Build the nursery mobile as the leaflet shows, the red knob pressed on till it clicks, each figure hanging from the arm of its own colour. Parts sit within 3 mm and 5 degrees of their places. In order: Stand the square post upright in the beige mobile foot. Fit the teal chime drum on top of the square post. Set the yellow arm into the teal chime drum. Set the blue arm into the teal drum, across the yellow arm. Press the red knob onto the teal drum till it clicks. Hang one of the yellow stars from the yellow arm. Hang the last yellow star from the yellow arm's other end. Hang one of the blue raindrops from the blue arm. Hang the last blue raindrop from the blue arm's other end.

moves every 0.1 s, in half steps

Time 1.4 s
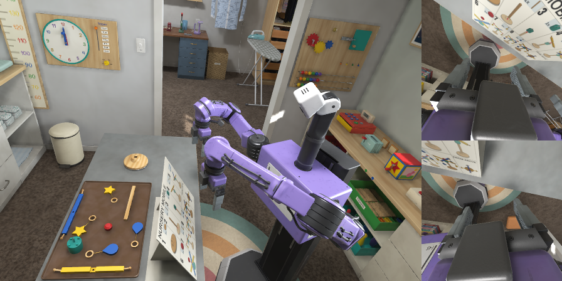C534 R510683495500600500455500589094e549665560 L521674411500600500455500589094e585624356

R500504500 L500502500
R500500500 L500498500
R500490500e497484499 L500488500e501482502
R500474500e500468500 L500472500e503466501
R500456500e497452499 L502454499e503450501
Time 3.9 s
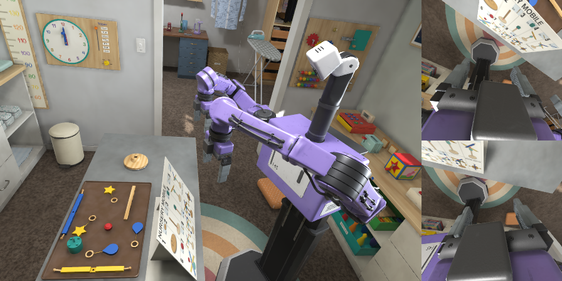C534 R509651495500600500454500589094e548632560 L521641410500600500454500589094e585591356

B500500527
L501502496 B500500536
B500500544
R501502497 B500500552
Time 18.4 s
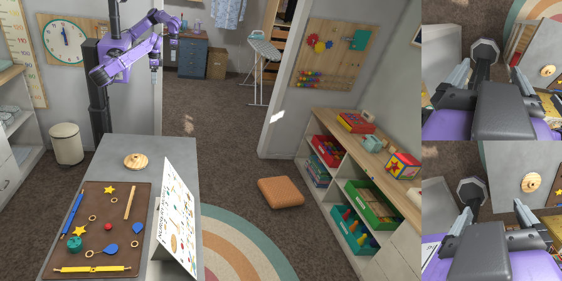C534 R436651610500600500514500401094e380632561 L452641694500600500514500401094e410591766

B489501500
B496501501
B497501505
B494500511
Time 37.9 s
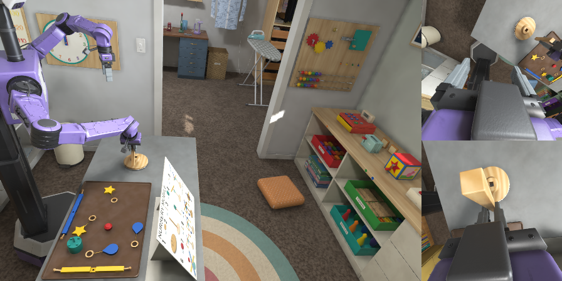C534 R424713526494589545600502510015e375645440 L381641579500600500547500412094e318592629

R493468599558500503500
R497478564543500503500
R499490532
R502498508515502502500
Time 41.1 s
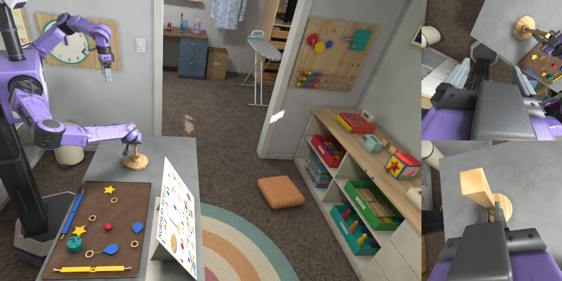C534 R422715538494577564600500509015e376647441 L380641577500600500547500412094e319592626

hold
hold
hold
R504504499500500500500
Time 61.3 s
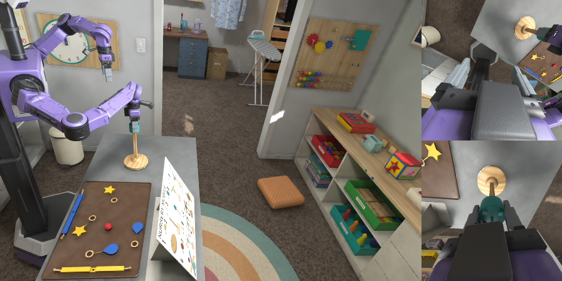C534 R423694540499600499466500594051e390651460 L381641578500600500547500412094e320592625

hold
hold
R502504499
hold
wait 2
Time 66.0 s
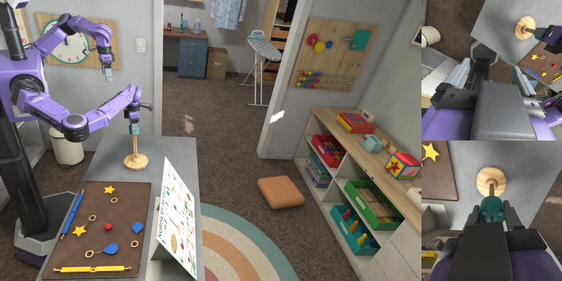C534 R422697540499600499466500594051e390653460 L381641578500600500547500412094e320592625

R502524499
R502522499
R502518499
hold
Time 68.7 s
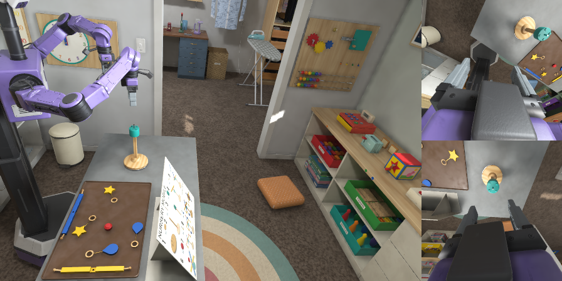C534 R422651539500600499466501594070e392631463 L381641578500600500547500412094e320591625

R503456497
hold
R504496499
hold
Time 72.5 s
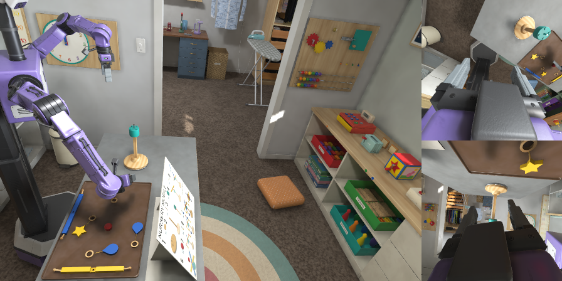C534 R429718466508560580402520494070e380625446 L380641577500600500547500412094e319591626

R513556266472628557500
R497542268476624549500
R483528275478618543500
R470512287480612536500
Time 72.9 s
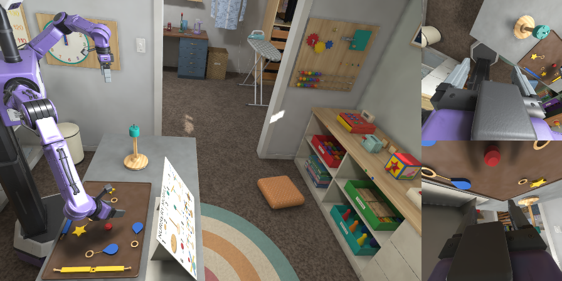C534 R428725428536574557417498556070e376623443 L380641575500600501547501412094e318592629

R459500306480604529500
R451490321482594524500e474478485
R446486332484584517500
R445488343490576514500
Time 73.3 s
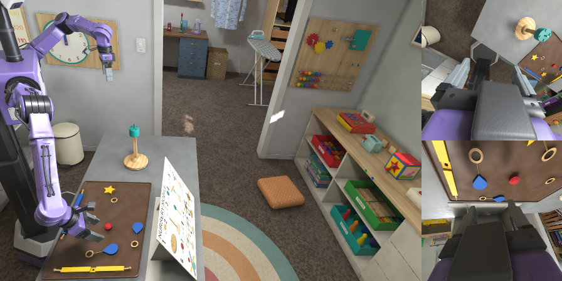C534 R420722401548584527455496589070e374620441 L381641579500600499547499412094e318592630

R447490362490566509500
R451492383492554507500
R461492407493544504500
R472492436495532504500
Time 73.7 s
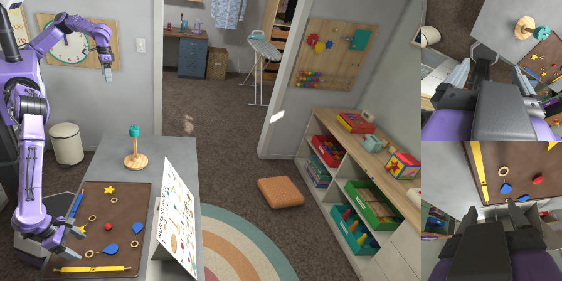C534 R412720381550586510484499599070e372619440 L381641577500600500547500412094e318592630

R482492464497522503500
R491492486
hold
hold
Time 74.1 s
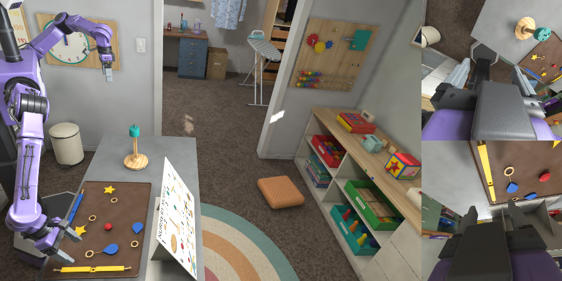C534 R410718379550587505491500600070e372618440 L381641579500600500547500412094e318592630

hold
R501508497500500500500
hold
R503504503500500500460
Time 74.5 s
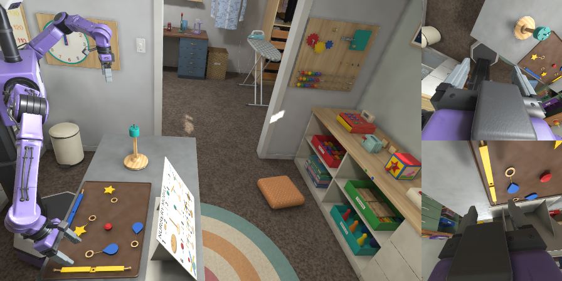C534 R409719378550587505491500600070e372618440 L381641577500600500547500412094e318592630

R503510503498500501460
R503522503500500500460
R501544502500500500489
R501562502500500500500
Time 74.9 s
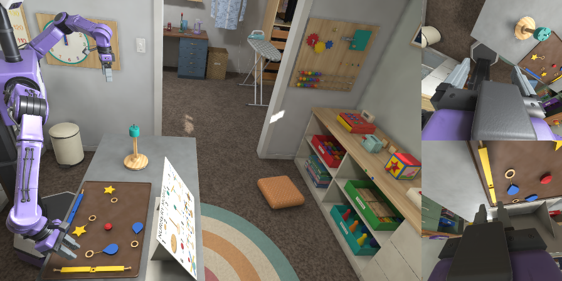C534 R410722379550586505491500600026e371620439 L381641578500600500547500412094e318592630

R501578504
R503580503
R503572503
R504556501
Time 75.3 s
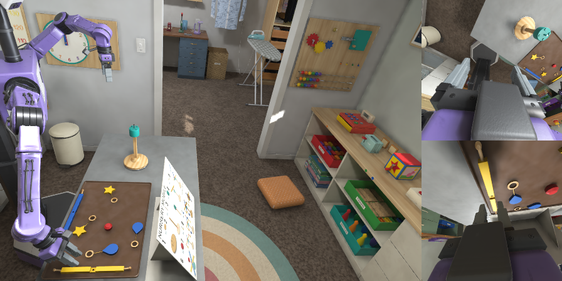C534 R409734379550587505491500600026e369627436 L381641578500600500547500412094e318592630

R503536501
hold
hold
hold
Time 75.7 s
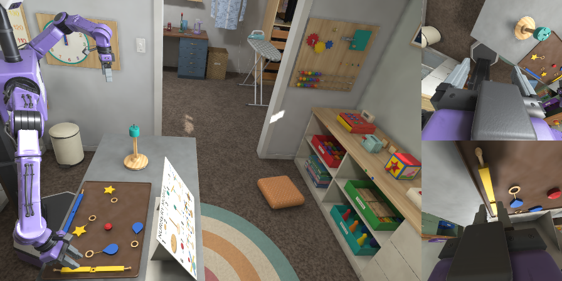C534 R409736379550586504491500600026e368630435 L381641578500600500547500412094e318592630

hold
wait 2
R506512498
R508522500
R515538500
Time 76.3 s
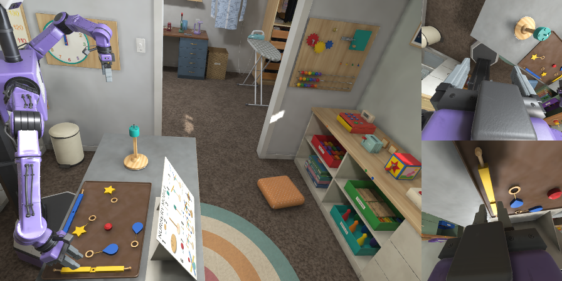C534 R410737379550586504491500600026e368630434 L381641578500600500547500412094e318592630

R518550498
R521556500
R520556498
R516546499
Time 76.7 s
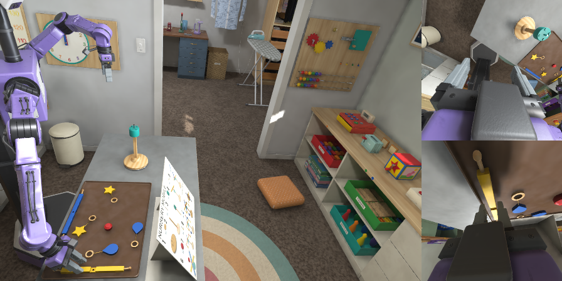C534 R412744379550587505490500600026e365637432 L381641578500600500547500412094e318592630

R514534498
R508522500
hold
R504508501
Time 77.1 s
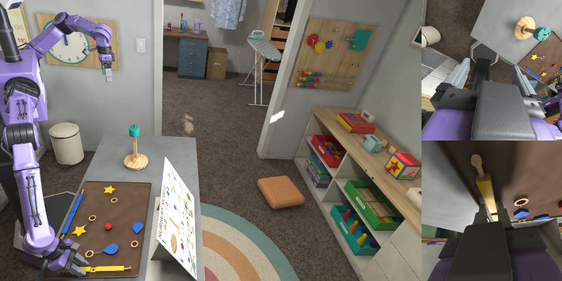C534 R413748379550587504491500600026e363641431 L381641578500600500547500412094e318592630

R504506501500500500474
hold
hold
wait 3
R504496499
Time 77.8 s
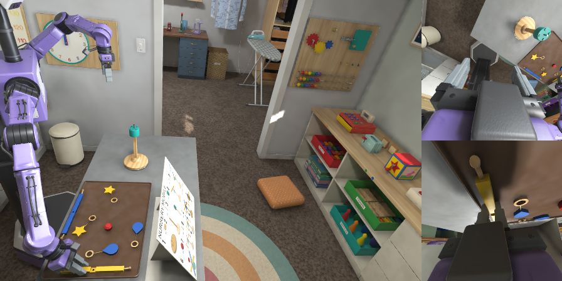C534 R413748379550586504491500600017e363641431 L381641578500600500547500412094e318592630

R504486501
R503466503
R502444506499498503500
R499414511499492503500
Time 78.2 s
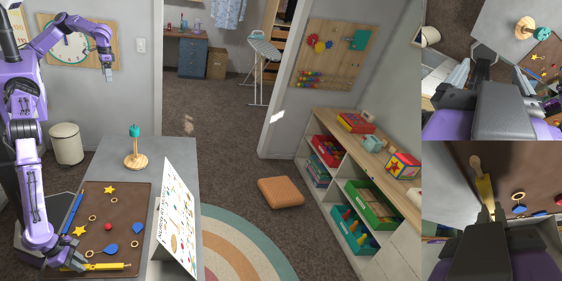C534 R413742380550587504490501600017e366637432 L381641578500600500547500412094e318592630

R502388518497488505500
R501364531497480505500
R503350545496474508500
R505344563496468508500
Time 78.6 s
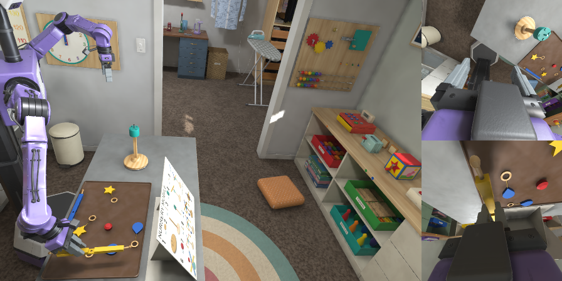C534 R413722384547588507480502598017e372620440 L381641578500600500547500412094e318592630

R505344578496466508500
R507352596497462509500
R507358611497462509500
R509370625499460509500
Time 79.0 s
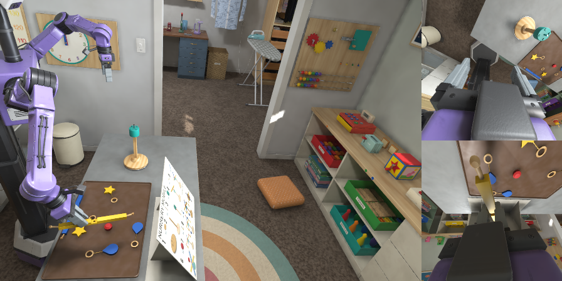C534 R414699398541590513462504592017e376601455 L381641578500600500547500412094e318592630

R511380637499462509500
R512394647500460506500
R511404656500460506500
R511416664500460506500
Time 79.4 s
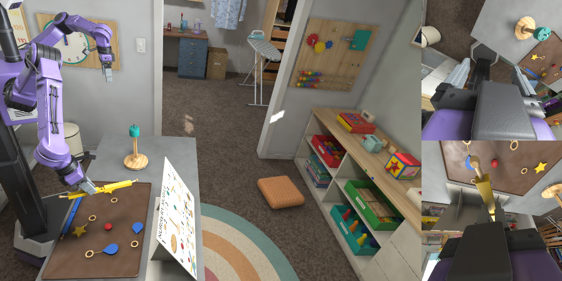C534 R415682420535591520444503583017e374587473 L381641578500600500547500412094e318592630

R513426670502462506500e453436617
R514436674502462506500e448446617
R515446677502462506500e445456611
R514456680501460504500e438462605
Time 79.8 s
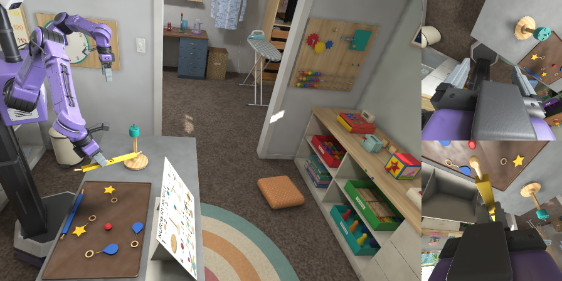C534 R417671447528592526429502570017e368579492 L381641578500600500547500412094e318592630

R515464682503460503500e433468596
R513472682505460503500e433474588
R515480682505460503500e434480579
R514490680505458503500e436486572
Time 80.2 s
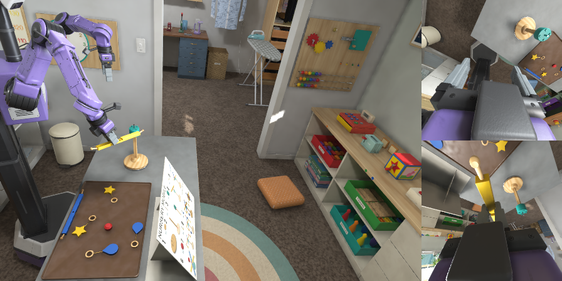C534 R419666476521592532416501554017e361576507 L381641579500600500547500412094e318592630

R515498677507456502500e441490566
R514510674509456501500e447496560
R515518669510454499500e455500556
R513534663512450498500e468504552
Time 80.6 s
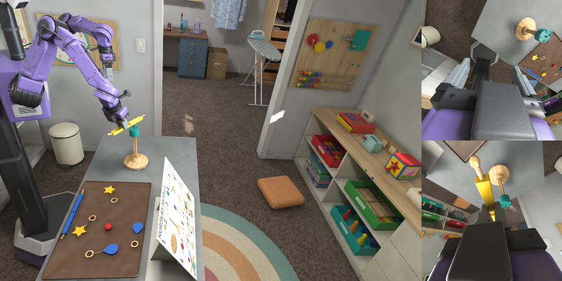C534 R421667505513592538406499533017e357576515 L381642581500600499547499412094e319592627

R512546653514446498500e479510548
R509558637516444497500e495514544
R509562623518446497500e503518537
R507556603515454495500
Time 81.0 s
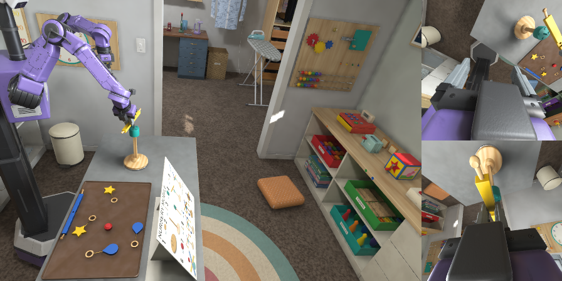C534 R422675525502588547400499505017e360579519 L380641576500600500547500412094e320591625

R507546577511464496500
R505530549
R505518524504488499500
R504508507
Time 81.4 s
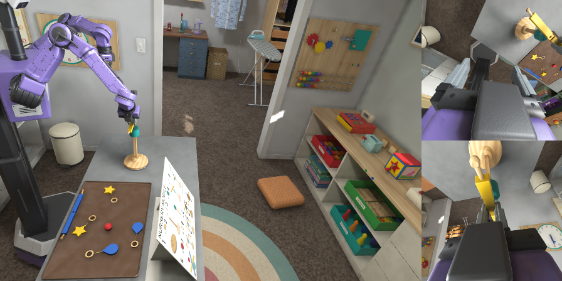C534 R422680534497587550400500493017e364582519 L381641579500600499547499412094e319591625

hold
hold
hold
hold
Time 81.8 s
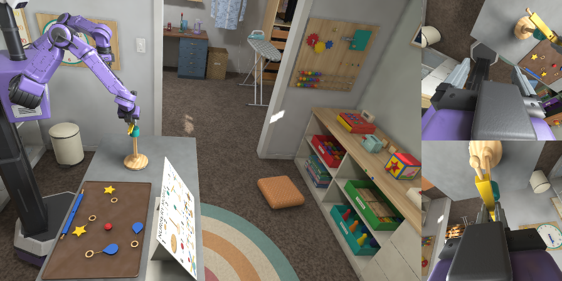C534 R423680533497586550400501493017e365582519 L381641577500600500547500412094e320591625

hold
hold
hold
hold
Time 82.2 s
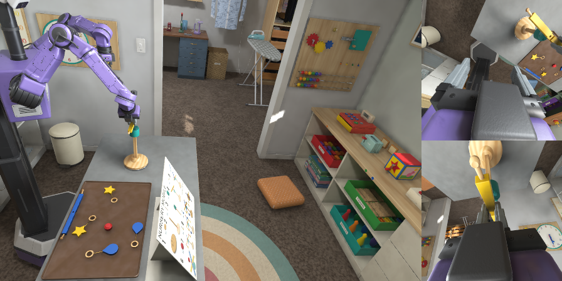C534 R423680533497587550400501493017e365582519 L381641578500600500547500412094e320591625

hold
hold
R505500503
hold
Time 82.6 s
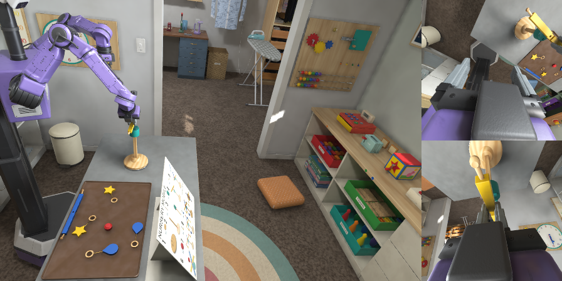C534 R423680533497586550400501493017e365582519 L381641578500600500547500412094e320591625

hold
R504500501
hold
hold
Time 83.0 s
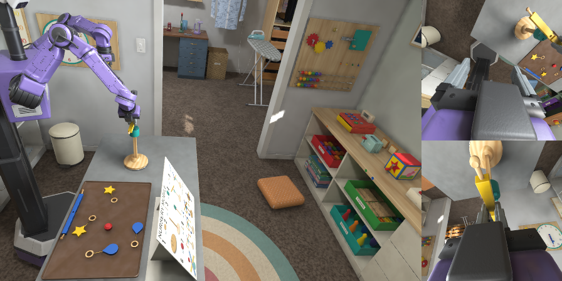C534 R423679533497586550400501493017e365582519 L381641578500600500547500412094e320591625

hold
R504508499
R505514496
R505518494
R505520494
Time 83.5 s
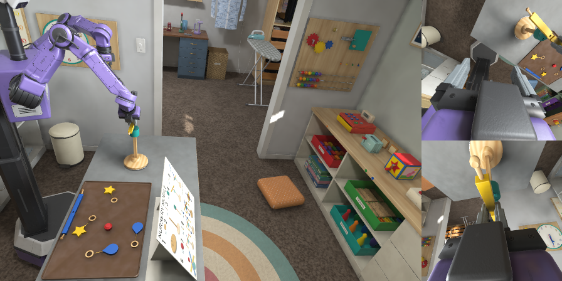C534 R423681533497586550400501493017e366582518 L381641578500600500547500412094e320591625

R503518497
R504516499
R502514499
R504514499
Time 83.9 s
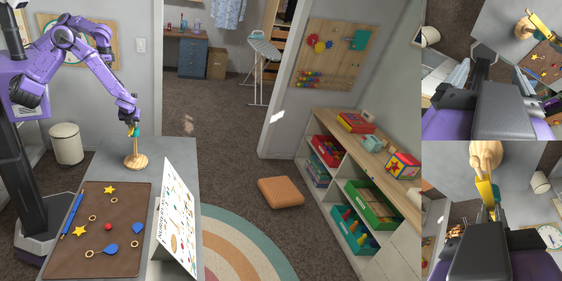C534 R423683533497586550400501493017e367583518 L381641578500600500547500412094e320591625

R504512499
R504510501
hold
hold
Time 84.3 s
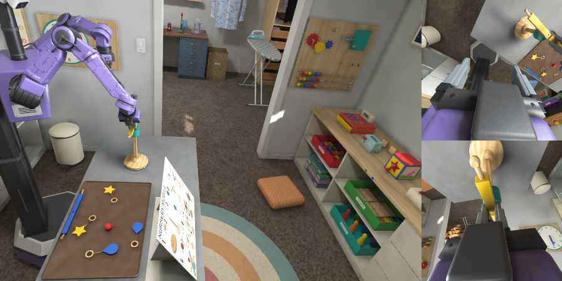C534 R423684533497586550400501493017e368584518 L381641578500600500547500412094e320591625

hold
R502510499
R502516499
R504524499
R504526499e479500534
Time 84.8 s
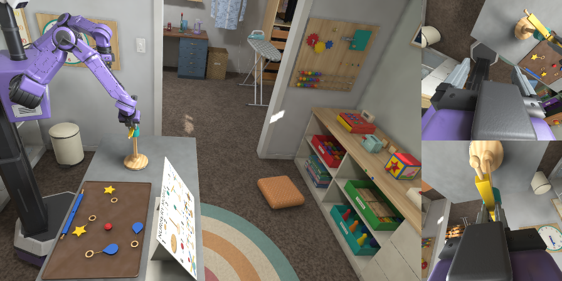C534 R423686533497586550400501493017e369584518 L381641578500600500547500412094e320591625

R504522501e479498534
R504518501
hold
hold
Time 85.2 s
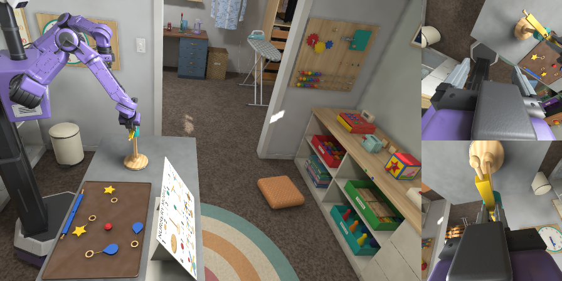C534 R423689533497586550400501492017e370586519 L381641578500600500547500412094e320591625

hold
hold
R502502499500500500519
hold
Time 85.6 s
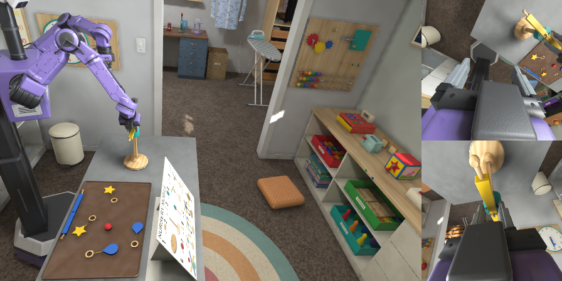C534 R423689533497587550400501493036e370586519 L381641578500600500547500412094e320591625

hold
hold
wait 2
R505496496
R505488494
